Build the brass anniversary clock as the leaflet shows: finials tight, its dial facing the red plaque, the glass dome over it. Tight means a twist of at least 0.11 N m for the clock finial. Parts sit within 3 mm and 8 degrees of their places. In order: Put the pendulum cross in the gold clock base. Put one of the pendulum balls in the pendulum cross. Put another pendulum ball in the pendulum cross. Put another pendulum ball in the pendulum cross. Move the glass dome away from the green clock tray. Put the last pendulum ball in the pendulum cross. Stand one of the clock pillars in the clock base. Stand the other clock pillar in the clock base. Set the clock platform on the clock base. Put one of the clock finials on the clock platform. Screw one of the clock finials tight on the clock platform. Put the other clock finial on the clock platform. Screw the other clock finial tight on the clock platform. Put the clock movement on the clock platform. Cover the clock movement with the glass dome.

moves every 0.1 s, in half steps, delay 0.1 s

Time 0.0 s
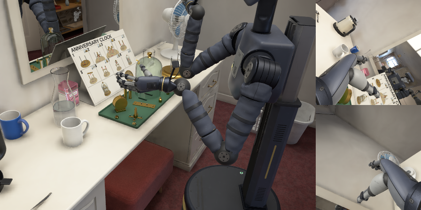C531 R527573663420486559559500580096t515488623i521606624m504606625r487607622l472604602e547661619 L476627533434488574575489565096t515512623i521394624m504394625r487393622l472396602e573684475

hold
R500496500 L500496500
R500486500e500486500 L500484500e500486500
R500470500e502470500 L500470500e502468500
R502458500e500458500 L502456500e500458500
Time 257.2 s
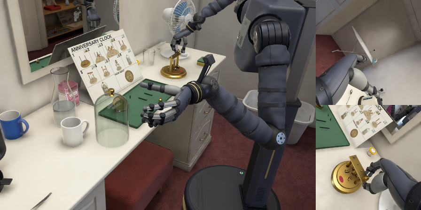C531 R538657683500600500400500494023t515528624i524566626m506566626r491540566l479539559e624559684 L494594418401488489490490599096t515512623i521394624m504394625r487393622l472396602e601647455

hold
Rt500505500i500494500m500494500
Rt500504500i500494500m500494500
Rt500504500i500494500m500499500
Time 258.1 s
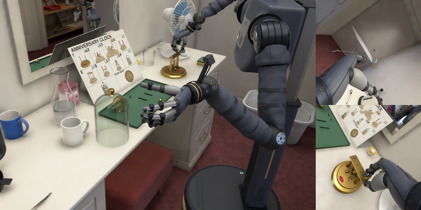C531 R538657683500600500400500494009t515535624i524558626m506559625r490540564l479539558e624559684 L494594418401488489490490599096t515512623i521394624m504394625r487393622l472396602e601647455

R502500500500524500500m500495498r500500497l501501497
R502500500500528500500
R500500500500528500500t501508498m500494498r500500497l500500498
R500500500500528500500r500501497l500500498
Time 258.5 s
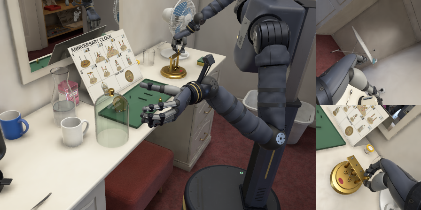C531 R538657683500600500401500510009t514535624i524558626m506560626r490540561l479540555e625559684 L494594418401488489490490599096t515512623i521394624m504394625r487393622l472396602e601647455

R500500500500528500500t502507498l500500498
R500500500500532500500t503507498r500501497l500501498
R502500500500554500500l500501498
R502500500500576500500
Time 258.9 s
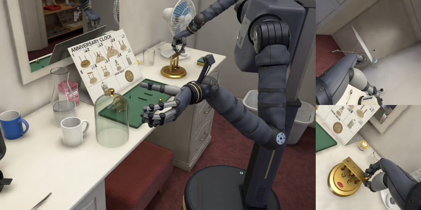C531 R538657683500600500408500540009t513535624i525557626m506560626r490541558l478540552e627564684 L494594418401488489490490599096t515512623i521394624m504394625r487393622l472396602e601647455

R500500500500588500500t504508497r500501499l500501499
R500500500500596500500t504507498r500501499l500501499
R500500500500600500500
R498498500500600498500t504508498r500501499
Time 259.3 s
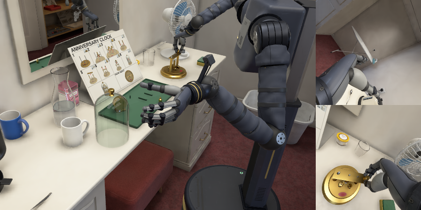C531 R538657683499600499455500590009t514535624i525557626m506559626r490542556l478542551e617572686 L494594418401488489490490599096t515512623i521394624m504394625r487393622l472396602e601647455

R500498500500600498500
R500500500502600498500t504510497i498495498m500494497
R500500500500600498500t504509497i498496498m500494497
R500500500500598498500m500495498e428526492
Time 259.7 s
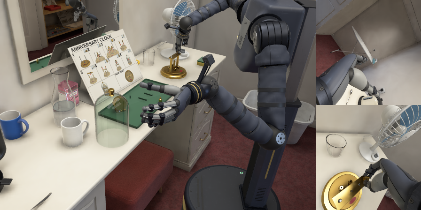C531 R538657683499600500528500596009t514534624i524557625m506559626r490543556l478542551e601581686 L494594418401488489490490599096t515512623i521394624m504394625r487393622l472396602e601647455

R502498498500570498500t502504499i500498499m500497499
R502498498500530498500t500499500i501501500m499500500
Rt499498500i501502500m500501499
Rt499497500i500504500m500502499
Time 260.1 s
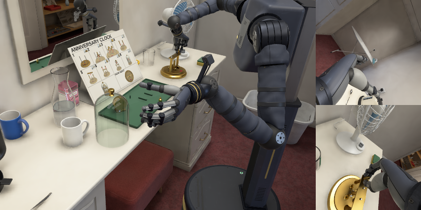C531 R538657683500600500557500582011t515534624i525558625m506561626r490543556l478542551e595583685 L494594418401488489490490599096t515512623i521394624m504394625r487393622l472396602e601647455

Rt499496500i500504500m500503500
Rt500494500i500508500m500506500r500499502l500499501
Rt500496500i499507500r500498506l501498505
Ri499504500r500499505l500499504
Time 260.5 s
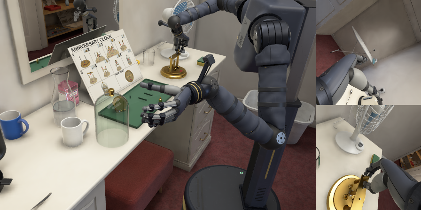C531 R538657683500600500556500583023t514528624i525566625m506566625r490542558l478541552e595583685 L494594418401488489490490599096t515512623i521394624m504394625r487393622l472396602e601647455

Rm500501500r500499503l500499503
Rr500500502l501498503
Ri500499500r500500502
Rr500500502l501499503
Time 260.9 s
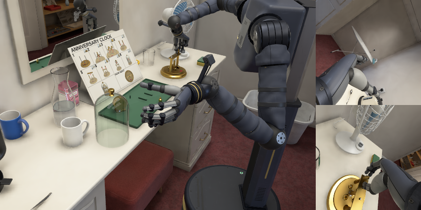C531 R538657683500600500556500583025t514527624i524567625m506567625r490541562l479538557e595583685 L494594418401488489490490599096t515512623i521394624m504394625r487393622l472396602e601647455

Rt501500500r500500502
Rr500500502
Rr500500502l500501501
hold
Rr500499501
R502500500500472500500
R502500500500432500500
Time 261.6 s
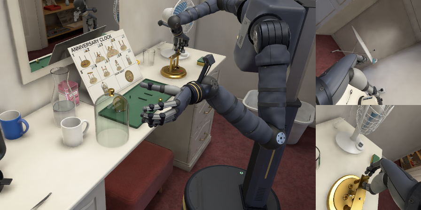C531 R538657683500600500554500584024t515527624i524566625m506567625r490540566l479539559e596582686 L494594418401488489490490599096t515512623i521394624m504394625r487393622l472396602e601647455

R502500500500408502500
R502498500500400502500
R502498500500400500500
R502498500500400500500
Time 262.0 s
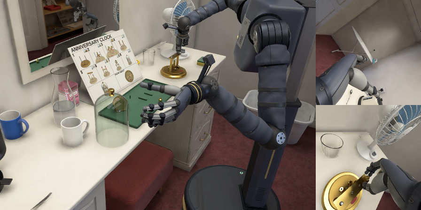C531 R538657683500600500490500599024t515527624i524566625m506567625r490540566l479539559e611575687 L494594418401488489490490599096t515512623i521394624m504394625r487393622l472396602e601647455

R500500500500400502500e583458493
R502500500500402502500
R502498500500430502500
R502498500500470502500
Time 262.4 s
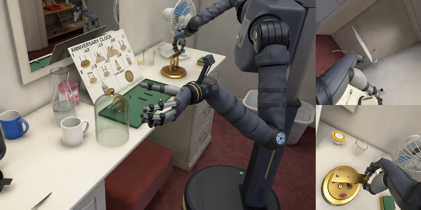C531 R539657683501600501427500568024t515527624i524566625m506567625r490540566l479539559e625568685 L494594418401488489490490599096t515512623i521394624m504394625r487393622l472396602e601647455

hold
Ri500499500m500498500
Rt500503500i500496500m500495500
Ri500496500m500495500
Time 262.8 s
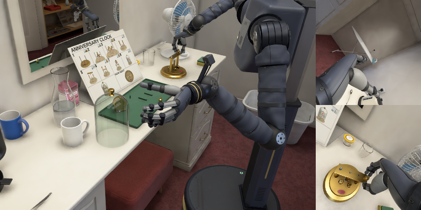C531 R538657683500600500423500563022t515528624i524565625m506565625r490540566l479539559e625567685 L494594418401488489490490599096t515512623i521394624m504394625r487393622l472396602e601647455

Rt500503500i500496500m500495499
Rt500503500i500496500m500495500
Rt500503500i500495500m500495500
Rt500503500i500497500m500501500
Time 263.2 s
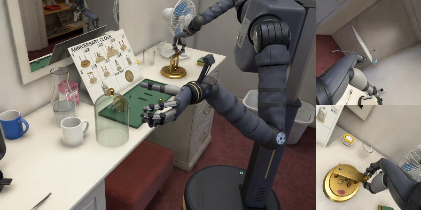C531 R538657683500600500423499563015t515531624i524561625m506560626r490540566l479539559e625567685 L494594418401488489490490599096t515512623i521394624m504394625r487393622l472396602e601647455

Rt500503501i500501500
Rt500503501
Rt500504500
Rt500506500
